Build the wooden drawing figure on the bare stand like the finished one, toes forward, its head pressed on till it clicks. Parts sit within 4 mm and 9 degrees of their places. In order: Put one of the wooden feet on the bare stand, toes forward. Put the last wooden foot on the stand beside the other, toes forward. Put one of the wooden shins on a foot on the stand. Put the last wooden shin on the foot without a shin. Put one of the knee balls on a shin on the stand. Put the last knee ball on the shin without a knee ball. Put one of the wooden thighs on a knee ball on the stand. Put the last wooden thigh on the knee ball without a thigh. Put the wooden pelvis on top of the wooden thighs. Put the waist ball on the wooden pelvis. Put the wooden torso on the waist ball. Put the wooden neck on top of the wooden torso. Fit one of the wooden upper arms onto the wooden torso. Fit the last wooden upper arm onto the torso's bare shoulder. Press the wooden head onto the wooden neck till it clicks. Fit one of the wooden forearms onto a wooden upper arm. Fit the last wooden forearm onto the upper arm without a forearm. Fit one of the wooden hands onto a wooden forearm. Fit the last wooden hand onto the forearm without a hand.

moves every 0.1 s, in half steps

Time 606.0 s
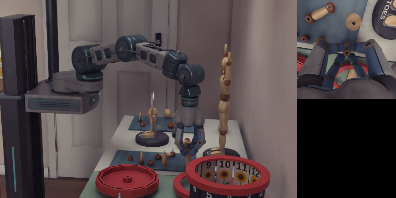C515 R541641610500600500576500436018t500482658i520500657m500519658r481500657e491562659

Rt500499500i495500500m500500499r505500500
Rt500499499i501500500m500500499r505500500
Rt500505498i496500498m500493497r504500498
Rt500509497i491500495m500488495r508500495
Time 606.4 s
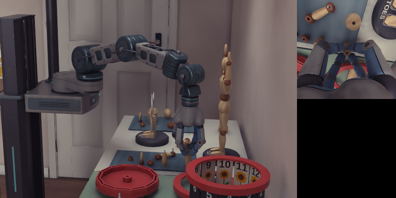C515 R541641610500600500576500436018t500482657i519500658m500519658r483500658e491562659

Rt500509496i488500494m500486494r510500494
Rt500508496
hold
Rm500487494
Rm500486494
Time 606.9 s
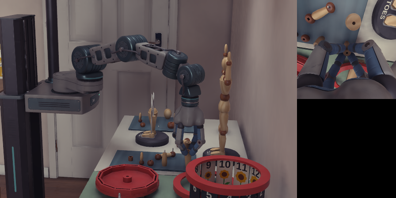C515 R541641610500600500576500436015t500484657i518500657m500517658r484500657e491562659

R500498500t500508496i489500495m500486493
R500484500
R498466502500496500500t500509496i488500495r510500495
R494442513500482500500m500485493
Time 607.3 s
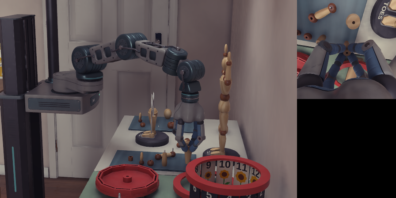C515 R541636610500600500578500438014t500484657i518500657m500517658r484500657e490560660

R490428526500470500500
R485422541500464500500
R478426550500462500500e465420531
R475432557500462502500e460426536
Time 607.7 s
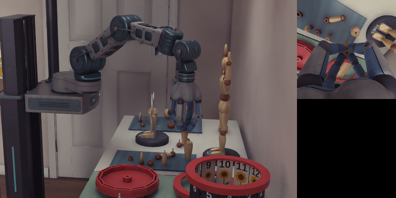C515 R538620619501600499592499460014t500484657i518500657m500517658r484500657e485544665

R472436562500462502500
R471440566502462502500
R469444568502462502500
R467446569502462502500
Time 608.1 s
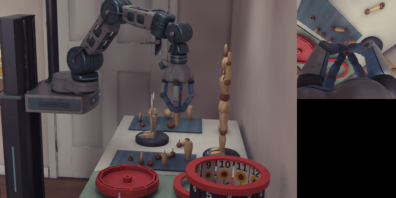C515 R531608633500600499599500487014t500484657i518500657m500517658r484500657e476530674

R468448571502462500500
R466452573500462500500m500485492r509500496
R464456573500462502500
R464458575502462502500
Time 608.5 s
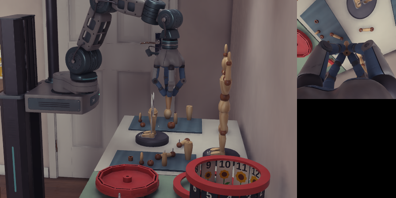C515 R524598648501600499599500515014t500484657i518500657m500517658r484500657e464520684

R462460576502462502500
R458464574500462502500
R459470576500462502500
R459478576502462502500
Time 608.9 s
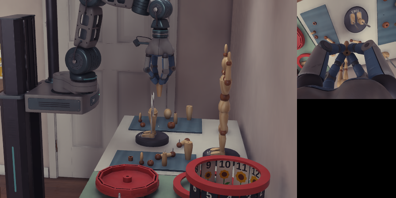C515 R515591665500600499591500542014t500484657i518500657m500517658r484500657e452515694

R459484570502464502500
R468496550502474502500
R481506530502484502500
R494508511
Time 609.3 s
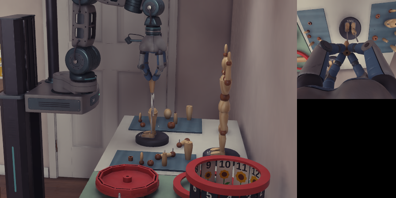C515 R509591674500600500582500557014t500484657i518500657m500517658r484500657e443514698

R499504504500498500500
R500500502500500500500
R500500500
Rt500510495m499484492r508500496
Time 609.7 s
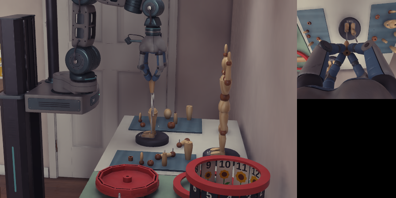C515 R509591674500600500582500557014t500484657i518500657m500517658r484500657e442514698

R502502500
R503506504
R503510504
R500516502
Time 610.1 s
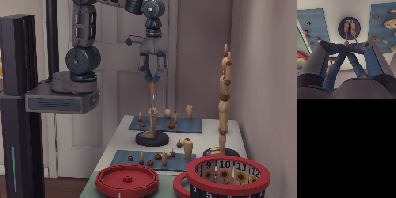C515 R510593675500600500582500557014t500484657i518500657m500517658r484500657e443514698

R500530500
R500546498m499484491
R500568498m499484491
R500586500m499484491
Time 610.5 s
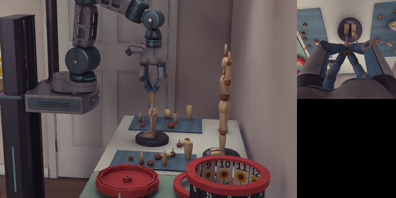C515 R510604674500600500582500557014t500484657i518500657m500517658r484500657e445514697

R500596500m499484491
R500596500m499484491
R500592500m499484492
R500584500m498484492
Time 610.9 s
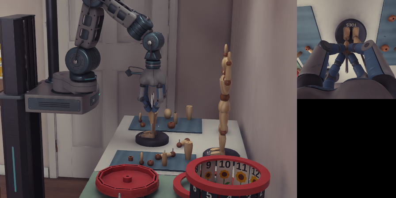C515 R510625674500600500582500557014t500484657i518500657m500517658r484500657e455516694

R500562500m498484492
R500538500m498484492
R500518500m498484491
Rm498484491
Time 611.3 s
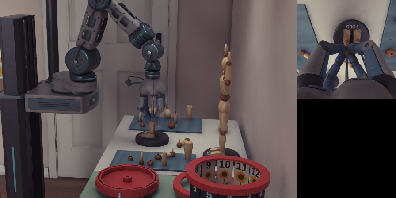C515 R510632674500600500582500557014t500484657i518500657m500517658r484500657e460518692

Rm498484491
Rm498484492
Rt500508496i492500496m499488494r506500497
Rt500503499i497500499m500496498r502500499
Rt500499500i501500500m500501500r499500500
Rt500497500i503500500m500503500r497500500
Rt500495500i505500500m500505500r495500500
Rt500491500i508500500m500508500r492500500
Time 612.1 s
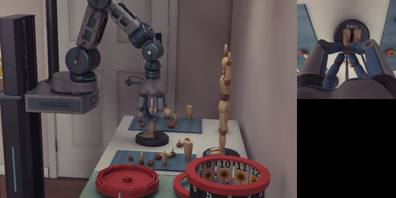C515 R510632674500600500582500557022t500480658i521500658m500521658r480500657e460518692

Rt500493500i505500500m500506500r494500500
Rt500496500m500503500
hold
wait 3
R500482500
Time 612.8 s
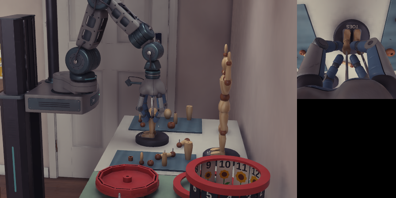C515 R510632674500600500582500557032t500475658i525500658m500525658r475500657e460518692

R500462500
R500430500
R500406500e445488512
R500392500
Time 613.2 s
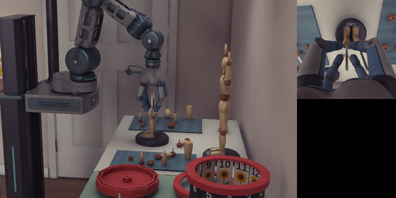C515 R510619674500600500582500557032t500475658i525500658m500525658r475500657e452515694

R498392502
R497408517500506502500
R492430534500514502500
R486458557500518500500
